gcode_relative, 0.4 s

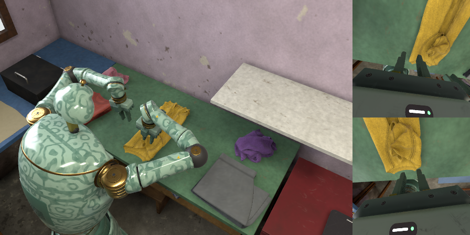R 421 -99 127, -1 13 -99, 17 -98 -13, 29. L 449 79 133, 4 -13 -99, 21 -97 14, 28. Base. Camera -245 -833 1296, 53 45 -72, 64 -77 0

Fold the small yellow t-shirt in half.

T1 G91 G1 X-2.1 Y-12.9 Z-24.8 A0.4 B0.2 C-1.9 S28.9
T2 G91 G1 X-31.6 Y-27.9 Z-27.1 A0.2 B0.8 C-4.1 S28.2
